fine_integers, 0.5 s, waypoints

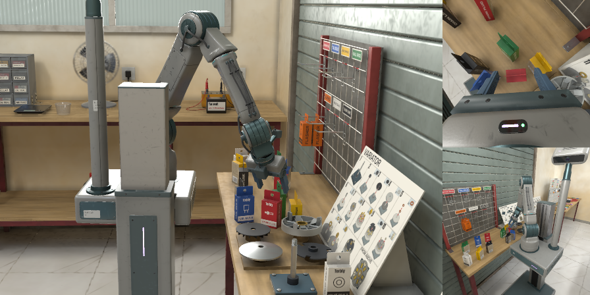R -73 -380 130, 44 -26 -86, -51 -86 0, 77. Base. Camera -1767 -249 674, 97 2 -24, 2 -100 1
-7346,-38012,12998,27974,-7604,7738,7722,0,0,0

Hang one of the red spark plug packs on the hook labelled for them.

-7308,-38026,7584,27914,-7713,7746,7122,-74,-1,0
